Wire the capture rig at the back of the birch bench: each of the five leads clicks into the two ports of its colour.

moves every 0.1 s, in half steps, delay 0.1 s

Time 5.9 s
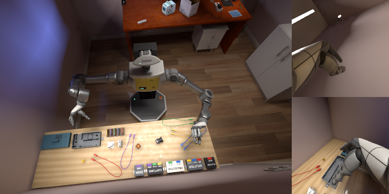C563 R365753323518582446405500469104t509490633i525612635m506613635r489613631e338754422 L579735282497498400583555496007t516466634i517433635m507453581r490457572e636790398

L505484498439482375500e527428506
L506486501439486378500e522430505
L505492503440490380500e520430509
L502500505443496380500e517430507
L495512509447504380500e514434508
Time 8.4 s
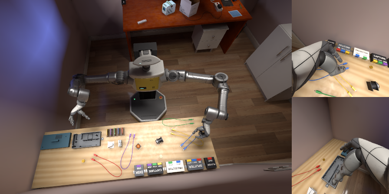C563 R365753323518582446405500469104t509490633i525612635m506613635r489613631e338754422 L590773301438578487442467575007t516466634i517433635m507453581r490457572e645737405

R501508503e500514496 L501510503e499510497
R501524503e500530496 L501526503e499526497
R499540502e500540500 L499540502e501542498
R499546502e501540503 L499544502e501544498
R501540503e499538502 L501540503e500538500
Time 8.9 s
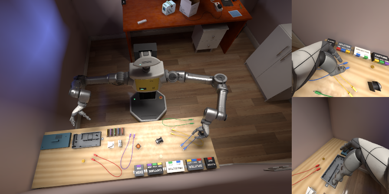C563 R365759323518582446405500469104t509490633i525612635m506613635r489613631e338760422 L590779301438578487442467575007t516466634i517433635m507453581r490457572e645742405

R501540503e500540500 L501542503e500540500
R501540503e500540500 L501540503e499544497
R502538501e501538498 L502538501e499544497
R502536501e499538497 L502536501e499544497
R499528502e500534496 L499528502e499542497
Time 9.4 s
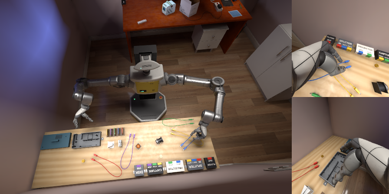C563 R365770323518582446405500469104t509490633i525612635m506613635r489613631e338771422 L590791301438578487442467575007t516466634i517433635m507453581r490457572e645753405

R499514502 L499514502e499524497
Le501512498
hold
hold
hold
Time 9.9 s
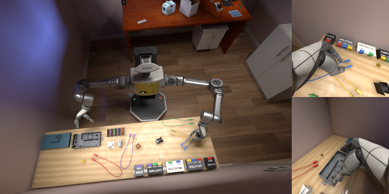C563 R365774323518582446405500469104t509490633i525612635m506613635r489613631e338775422 L590795301438577486442467575007t516466634i517433635m507453581r490457572e645759405

L493518496
L484536491
R501500503 L475560484
L469574481
L471580482
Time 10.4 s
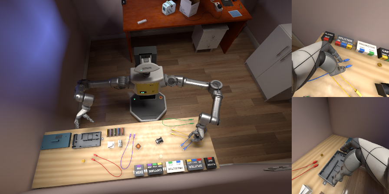C563 R365774323518582446405500469104t509490633i525612635m506613635r489613631e338776422 L587802299438578487443467575007t516466634i517433635m507453581r490457572e645762402

L476576485
L485560490
L491544495
L496526500
L497514501
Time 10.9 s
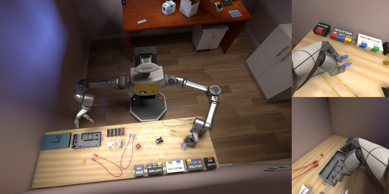C563 R365774323518582446405500469104t509490633i525612635m506613635r489613631e338776422 L582819295438577487443467575007t516466634i517433635m507453581r490457572e644771396

L500506500
hold
hold
L501498503
hold
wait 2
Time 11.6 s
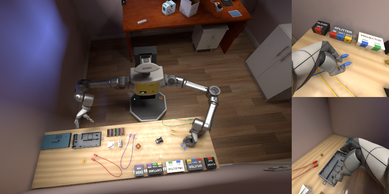C563 R365775323518582446405500469104t509490633i525612635m506613635r489613631e338776422 L581822295438578487442467575007t516466634i517433635m507453581r490457572e643772396

L498500492498500499500
L494504481496498498500
L489508474496494498500
L488512473496494498500
L491514479
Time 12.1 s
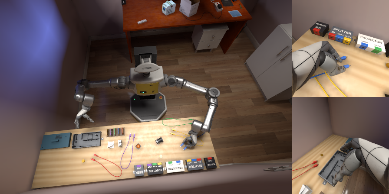C563 R365775323518582446405500469104t509490633i525612635m506613635r489613631e338776422 L579824290439578484440469574007t516466634i517433635m507453581r490457572e642774392

L496516486
L500512496
L500510500
L501512503i499497501
L501514503
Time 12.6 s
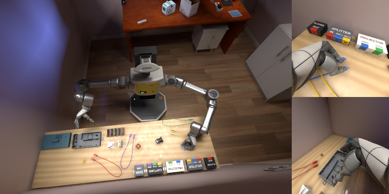C563 R365774323518582446405500469104t509490633i525612635m506613635r489613631e338776422 L579827288440578482440470574005t516466634i517436634m507453581r490457572e641777389

Li499495502
Li499493502
hold
Lt500499500i499496501
hold
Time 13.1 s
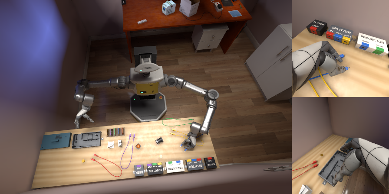C563 R365775323518582446405500469104t509490633i525612635m506613635r489613631e338776422 L579828288440578483440470574008t516467634i517432636m507453581r490457572e641777389

Lt500498500i499498500
L502504501500498500500
L499506502500492500500
L498508504498488499500e497494494
L493508508499490497500t501497500i500499500
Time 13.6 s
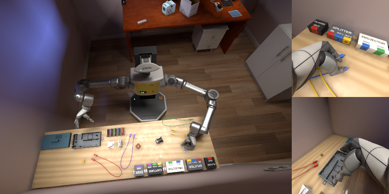C563 R365775323518582446405500469104t509490633i525612635m506613635r489613631e338776422 L579828287440578481438470572009t516467635i516431636m507453581r490457572e641777389

L492506514t500499500
L491506516
L491506516
L490508515
L493510512t500501500i500501500
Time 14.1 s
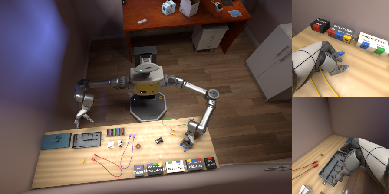C563 R365775323518582446405500469104t509490633i525612635m506613635r489613631e338776422 L576829290442578478435471570007t516465634i517431636m507453581r490457572e641776389

L494508511494500494500
L494506511488502489500
L492504511484502484500
L493504512480500482500t501498500i500501500
L493504512477500480500
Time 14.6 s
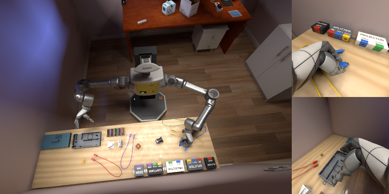C563 R365774323518582446405500469104t509490633i525612635m506613635r489613631e338776422 L574831292449581471433483572009t516468635i517432636m507453581r490457572e641776390

L492502510479500479500
L494500506486500488500t501497499i500502499
hold
hold
hold
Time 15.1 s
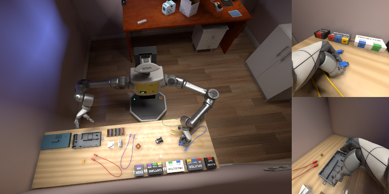C563 R365775323518582446405500469104t509490633i525612635m506613635r489613631e338776422 L574831293457582461432500574008t516467634i517432635m507453581r490457572e641777391

Li500503499
hold
Lt500495499i500504499r500500499
Lt501486496i502513496m500500497r500500497
Lt502477492i503521492
Lt502474491i504524491m500500496r500500497
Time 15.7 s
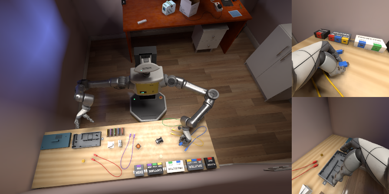C563 R365775323518582446405500469104t509490633i525612635m506613635r489613631e338776422 L574831293457582461432500574007t516466634i517433635m507453580r490457571e641777390

Lt502475491i504523491m500500497r500500497
L502494501t502475491m500500497r500500497
L502486501t502475490m500500497r500500497
L500474500t502475490m500500497r500500497
L498462499500498500500t502475491m500500497r500499497
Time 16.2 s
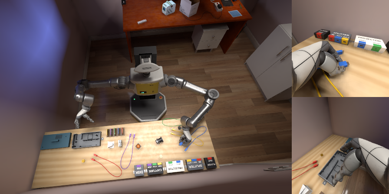C563 R365775323518582446405500469104t509490633i525612635m506613635r489613631e338776422 L574830293457582461432500574006t516465634i517434635m507452575r490457566e641777391

L495456497500486500500t502476491m500500497r500499497
L489456492501472498500t502475491m500500497
L478464481500460500500t502475491m500500497r499499498
L470476472500452500500t502475491m500500497
L468488467500450500500t502475491m500499498r500499499
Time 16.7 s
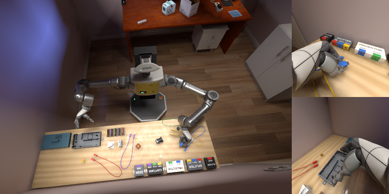C563 R365774323518582446405500469104t509490633i525612635m506613635r489613631e338776422 L571820291465582454420499560006t516465634i517434635m507452570r489455562e637776382

L468494467500448500500t502475491r500498499
L467496468501448498500t502475491e417498402
L465500467501448498500t502475491e412476406
L467500464499448497500t502475491e404472413
L471504461498450499500t502475491e403474424
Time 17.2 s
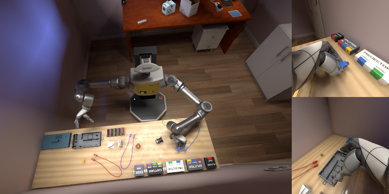C563 R365775323518582446405500469104t509490633i525612635m506613635r489613631e339776422 L564819281489582444402499518006t516465634i517434635m507451568r489453560e618777358

L479510459500458500500t502475490e415474439
L487518461500466500500t502475490e429484454
L493524467500480500500t502475491e448488469
L499528477t502476491e470492484
L501522485t502476491e484494491
